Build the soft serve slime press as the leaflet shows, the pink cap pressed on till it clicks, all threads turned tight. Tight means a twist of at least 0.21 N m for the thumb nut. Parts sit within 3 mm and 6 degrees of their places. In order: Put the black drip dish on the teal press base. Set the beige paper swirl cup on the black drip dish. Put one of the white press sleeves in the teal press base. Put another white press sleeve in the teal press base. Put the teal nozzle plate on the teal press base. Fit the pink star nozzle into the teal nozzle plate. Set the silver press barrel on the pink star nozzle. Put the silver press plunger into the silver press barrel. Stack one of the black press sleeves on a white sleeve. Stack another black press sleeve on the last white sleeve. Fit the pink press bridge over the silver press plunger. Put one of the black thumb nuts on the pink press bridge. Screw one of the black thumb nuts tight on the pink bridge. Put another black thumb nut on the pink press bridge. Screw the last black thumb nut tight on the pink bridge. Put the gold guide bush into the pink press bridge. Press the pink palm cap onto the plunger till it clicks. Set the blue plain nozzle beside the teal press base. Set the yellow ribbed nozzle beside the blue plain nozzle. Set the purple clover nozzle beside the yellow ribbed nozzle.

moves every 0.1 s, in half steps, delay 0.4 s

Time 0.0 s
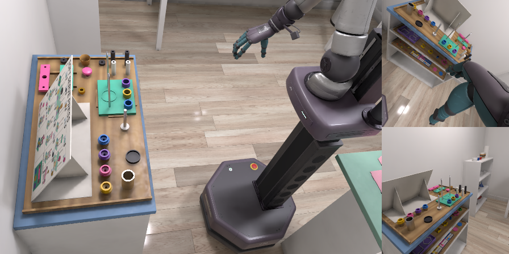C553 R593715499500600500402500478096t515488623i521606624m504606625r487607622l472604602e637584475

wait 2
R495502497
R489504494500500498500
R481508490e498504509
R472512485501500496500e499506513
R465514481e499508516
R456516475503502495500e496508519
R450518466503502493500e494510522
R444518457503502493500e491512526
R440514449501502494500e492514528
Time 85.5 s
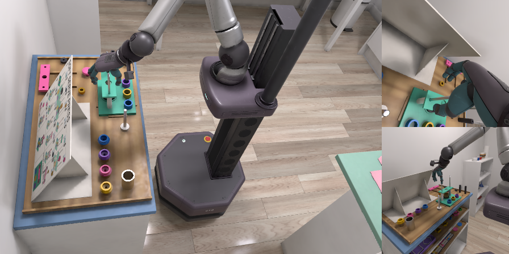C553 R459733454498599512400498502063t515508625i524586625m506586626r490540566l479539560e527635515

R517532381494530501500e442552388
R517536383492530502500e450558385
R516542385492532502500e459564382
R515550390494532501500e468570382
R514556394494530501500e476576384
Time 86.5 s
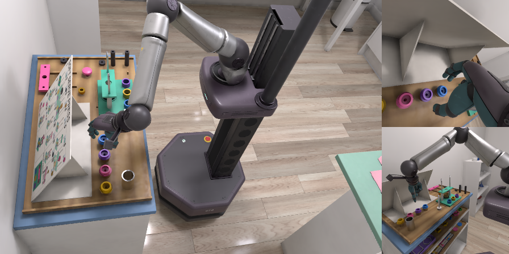C553 R465748400501600504413499549063t515508625i524586625m506586626r490540566l479539560e501658466

R502524500498502500500
hold
hold
hold
hold
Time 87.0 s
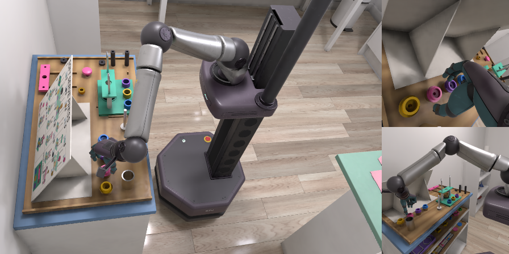C553 R467763388501600501422500562063t515508625i524586625m506586626r490540566l479539560e499672451

hold
hold
R501498504
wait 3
R501512504t500504500i500495500m500495500
R501526504
R501536504t500504500i500495500m500495500
R500534502i500499500m500498499
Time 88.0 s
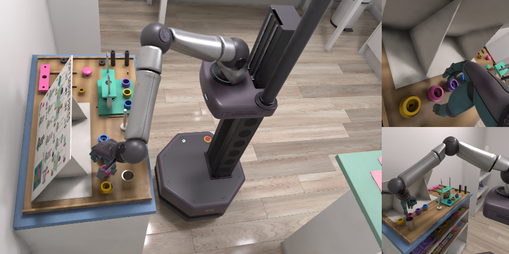C553 R467764388500600500422500562063t515508625i524586625m506586626r490540566l479539560e499672451

R500522502t500511499i500494500m500494499r500501498l500500499
Rt500504500i500497500m500497499r500501500l500501500
Rt500515498i499492499m500493499r500501498l500501498
Rt499496500i500502500m500503500r500500501l500500501
hold
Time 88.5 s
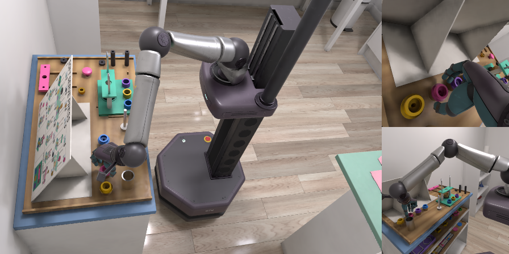C553 R467770388500600500422500562053t516512625i524581625m506580625r490540566l479539559e499675450

hold
Rt500504500i500495500m500496500
Rt500505500i500495500m500496500
Ri500495500m500496500
Rt500504500i500495500m500496500
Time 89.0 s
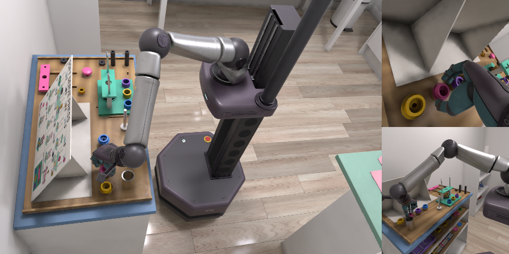C553 R466771388500600500422500562047t515516624i523579625m506579625r490540566l479539560e498675450

Ri500495500m500496500
Rt500503500i500495500m500496500
Rt500504500i500495500m500496500
Ri500495500m500496500
Rt500499500i500498500m500496500
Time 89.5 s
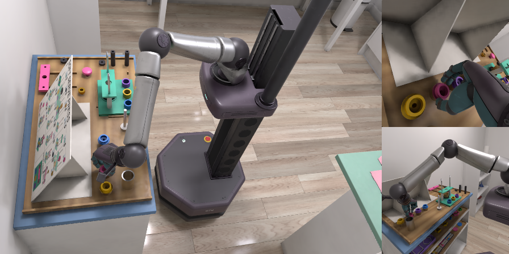C553 R466771388500600500422500562036t515521624i523572625m506574625r490540566l479539560e498675450

Ri500500499m500496500
Rt501507499i500497499m500499500l500500499
Rt501515497i499493499m500497499r500500497l500500497
R502496501l501500497
R500484502m500496498
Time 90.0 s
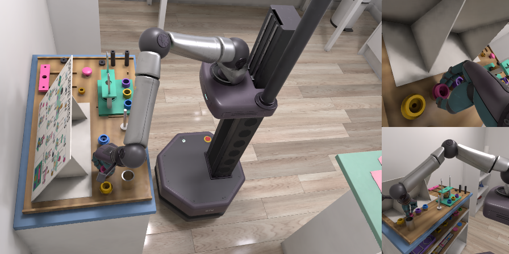C553 R466771388500600500422500562030t515522624i524567626m506568625r490540566l479539560e498675450

R502466501i499492498m500495498r500500497l501501497e500488508
R507436504e504470518
R513414511500502500500t502513497r500500497e510454524
R523402529m500494498r499500497l500500498e515436538
R532400550500502500500t502514497l500500498e517424554
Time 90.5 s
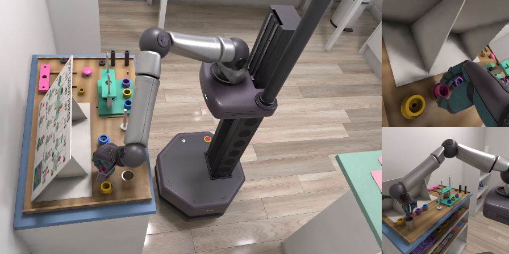C553 R466770388500600500422500562028t514525624i524567626m506568625r490540563l479539557e499675450

R532406573500504500500r500501497l500500498e519420570
R525414589t502515496i499491497r500501498l500501498e521422581
R518426601500504500500t502517496i499490497m500493498e526426590
R513432608500504500500r500501499e533430593
R506438612l500501499e537436596
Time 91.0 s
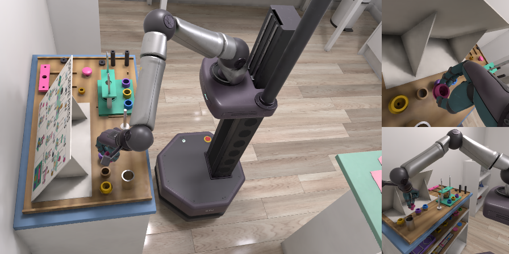C553 R471751393500600500423500563027t515525624i524566626m506568625r490540559l479540553e501664457

R503442615502504500500r500501499e544440596
R497448618e551444595
R495454618501504498500e559448591
R492458619e564452587
R488462620500504500500e569456584
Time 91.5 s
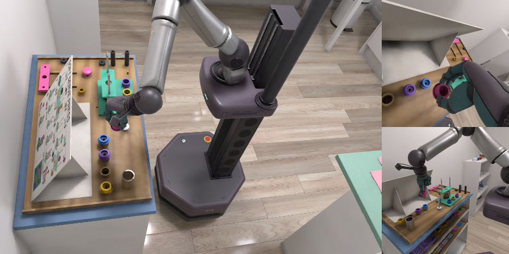C553 R473735416499600499424500565027t515525624i525566625m506568625r490542557l478541551e507647477

R484466621500504500500e570462578
R480472624500504500500e571468572
R476478623502504500500e567476564
R470484622502504500500e561484557
R460496617e543496551
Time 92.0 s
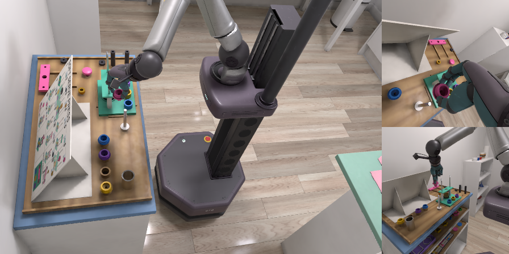C553 R471725442500600500426500567027t515525624i525566625m506568625r490542556l478542551e521635498

R452510608500504500500e519506547
R450542582e482524537
R453570552e448538525
R469592524500502502500t503517496i498490497r499501500e433546514
R485596508e435546505
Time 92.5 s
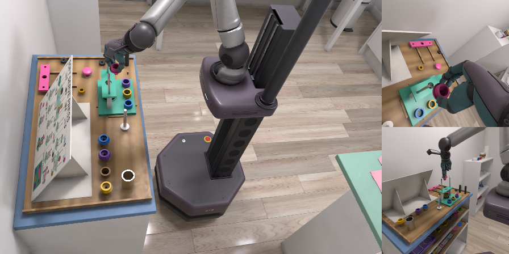C553 R464722469500600500428500569027t515525624i525566625m506568625r490542556l478542551e535630512

R498582500
R502560500
R504534499
hold
hold
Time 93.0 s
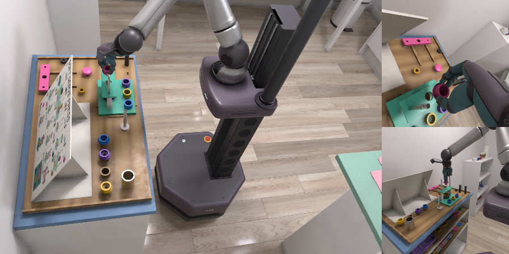C553 R456739478500600500429500571027t515525624i524566625m506568625r490543556l478542551e526637518

hold
hold
hold
hold
R502500500
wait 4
R502502500
R502508500498500500500
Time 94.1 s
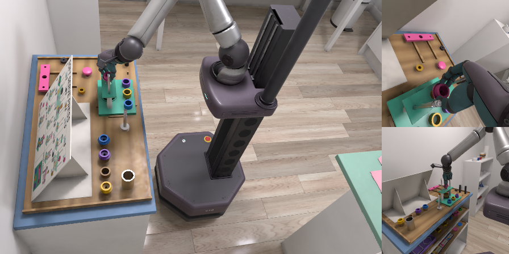C553 R456745478500600500429500571027t515525624i524566625m506568625r490543556l478542551e521641518

R502510500
R502510501
R502508501
R502508501
R502510501
R502512500
R502512500
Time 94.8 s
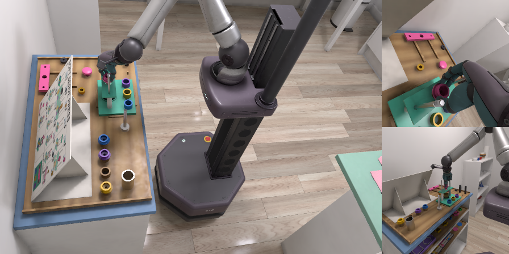C553 R456747477500600499429500571027t515525624i524566625m506568625r490543556l478542551e520642518

R502512500
R502512501
R502514501
R502512501e489512505
hold
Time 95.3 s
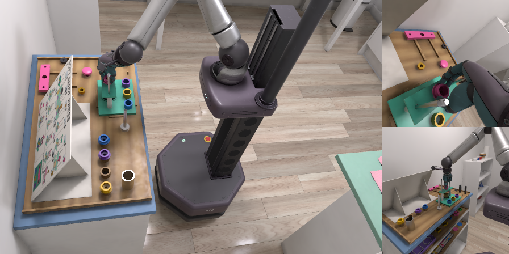C553 R456749477500600499429500571027t515525624i524566625m506568625r490543556l478542551e518643517

hold
hold
hold
hold
R502502500
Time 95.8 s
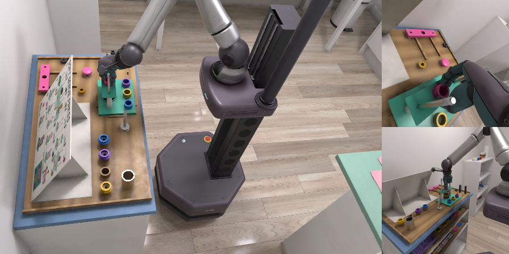C553 R456752477500600499429500571027t515525624i524566625m506568625r490543556l478542551e517645518

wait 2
R502502501t501512497i498493498m500495498
Rt500503500i499498500m500499500
Rt500499500i500501500m500501500
Rt500497500i501503500m500504500
Rt500495500i500507500m500506500
Rt500483499i500520499m500517500r500500503l500499501
Rt500487500i499516500m500513500r500499504l501498505
Rr500498507l500498504
Rt500498500i500502500l501499506
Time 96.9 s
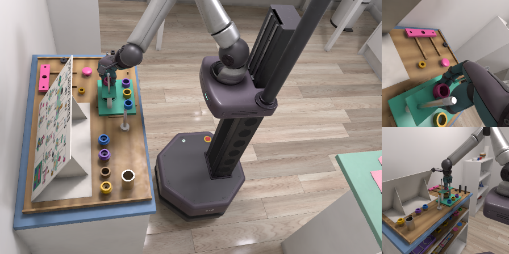C553 R456752478500600499429500571032t515522625i525568625m506570625r490543556l478542551e516645518

Rr500500503
Rr500500502l501499504
Rr500500502l500500502
R502492500
R502472500r500499501
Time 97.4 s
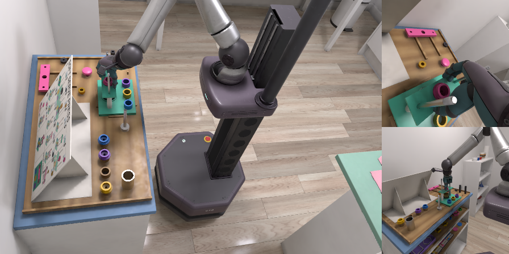C553 R456753478500600499429500571061t515509624i524585625m506584625r490541563l478539557e516645518

R502446501r500499501
R502416501e550460502
R502396500e562454502
R502382500500498500500e567452498
R505386488500496500500e564454493
R518412455502486500500e541466482
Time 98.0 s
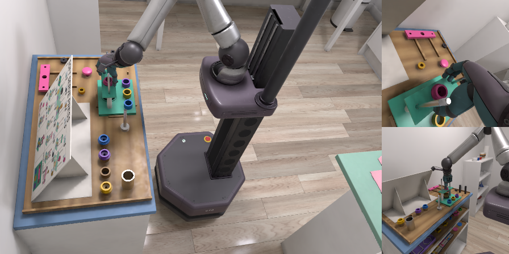C553 R456748478500600499429500571061t515509624i524585625m506584625r490540566l478539559e519643518

R528446417504478499500e514480472
R536478391503470497500e489492464
R540496383503470497500e474500459
R541506381504470499500e465506457
R540510382502470500500e458512453
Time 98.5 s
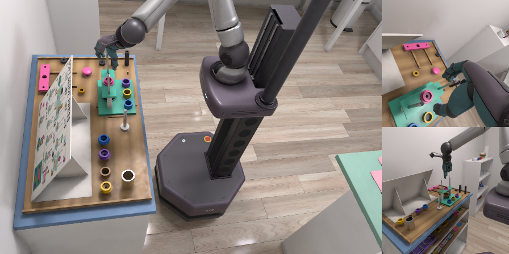C553 R457725475499600500427500569061t515509624i524585625m506584625r490540566l478539559e532633517

R540514382502468500500e453516450
R540516382502468500500e452518446
R540520383504468499500e451522440
R540524383504470499500e449528434
R538526384502470500500e450530430
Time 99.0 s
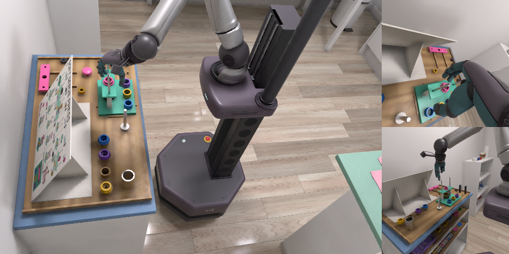C553 R465723450500600503414499550061t515509624i524585625m506584625r490540566l478539559e527633507

R539528386502470500500e454534427
R539532386502468500500e457536422
R539536388502468500500e460540419
R539540388502468500500e465544416
R538544392504470499500e469548415
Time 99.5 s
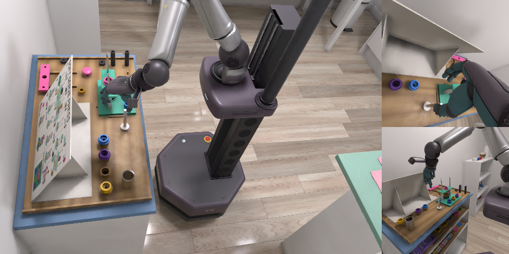C553 R474728423500600506404498528061t515509624i524585625m506584625r490540566l478539559e516638493

R536552395504470499500e473552414
R534560401502470500500e476556417
R529572417502470500500e477556429
R522576437502472500500e480554441
R514570464502480500500e484546459
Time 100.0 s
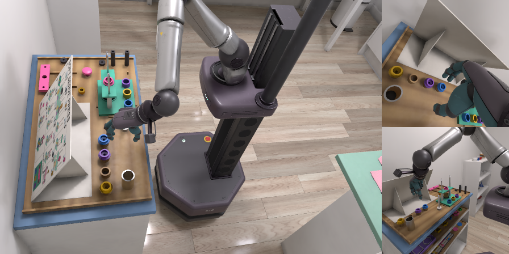C553 R482737397499600508400499504061t515509624i524585625m506584625r490540566l478539559e507647475

R508554484
R503532497498496500500
hold
hold
hold
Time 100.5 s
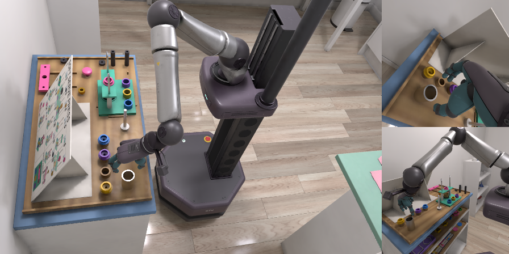C553 R487752380498599511402500482061t515509624i524585625m506584625r490540566l478539559e503659459

hold
hold
hold
R501496504
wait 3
R500516502
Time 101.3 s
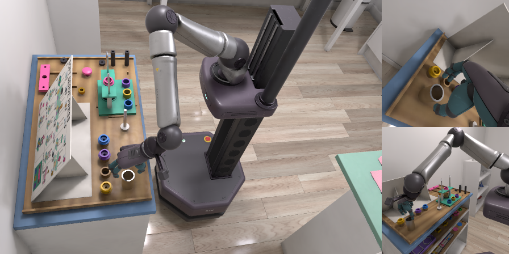C553 R488757379498599510402500481061t515509624i524585625m506584625r490540566l478539559e502661458

R500536502
R502548501
R502544501
R502528501
R500512502
hold
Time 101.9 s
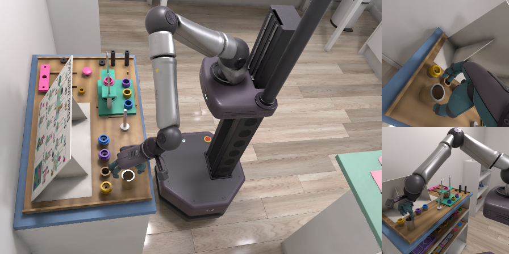C553 R487759379498599510402500481061t515509624i524585625m506584625r490540566l478539559e501662457

hold
hold
Rt500506500i500495500m500495500
hold
Ri499495500m500495500
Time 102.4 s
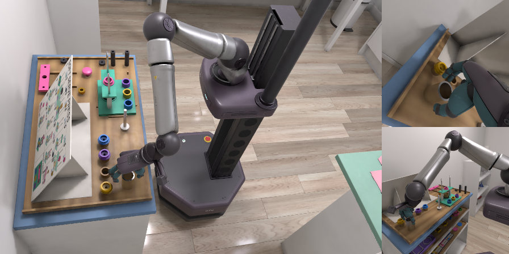C553 R488765379498599510402500481061t515509624i524585625m506584625r490540566l478539559e501665455

Rt500504500i500495500m500495500
Rt500504500i500495500m500495500
Rt500504500i500495500m500495500
Rt500504500i500495500m500495500
Rt500504500i500495500m500495500
Rt500499500i500495500m500498500
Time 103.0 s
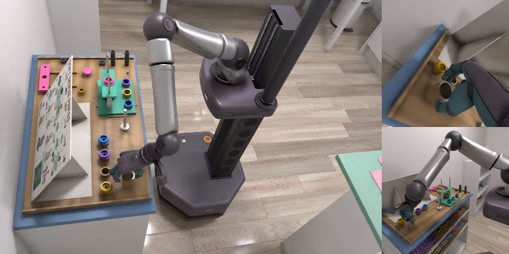C553 R488765379498599510402500481048t515515624i524578625m506577625r490540566l478539559e501665455

Ri500495500m500501500
Rt500510499m500496499r500500499
Rt501521496i499494498m500492497r500500497l501500497
Rt501518497i499496499m500493498
Rt502517497i499494498m500492498r500500497
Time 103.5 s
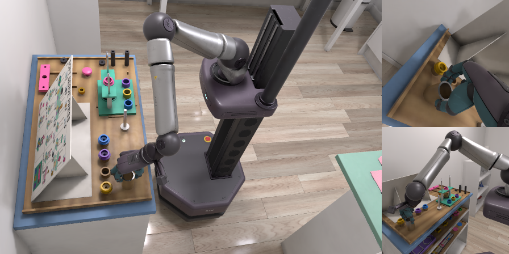C553 R488765379498599510402500481040t515517625i524571625m506573625r490540566l478539559e501665455

R501488504t502517496i499492498r500500497l501501498e495502505
R501472504l501501498
R509448510t501517496m500491497r500500497l500500498
R519426520r500500497l500500498
R524408540t501518496i498491498m500490497l500500498e523436552
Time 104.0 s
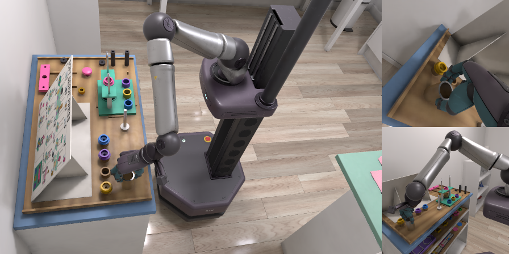C553 R488765379498599510402500481037t515520624i524571625m506572625r490540563l479539557e501665455

R521402563t501521495i498490498m500489497r500501497l500501498e526428574
R512406586t501523494i498489497m500488496l500501498e531426593
R501414600t501525494i499488497e536426607
R493424609r500501499l500501499e543432613
R486432612e551438617
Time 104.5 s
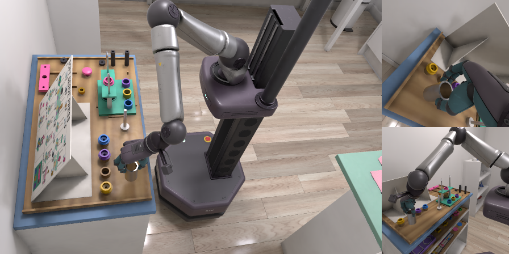C553 R490752383498599510402500481037t516520624i524571625m506572625r490540559l479540553e503658461

R480440616e559446617
R477448619m499487496r500502499e565452618
R474454621501500498500e571462615
R470460622e574472612
R466464623e574484610
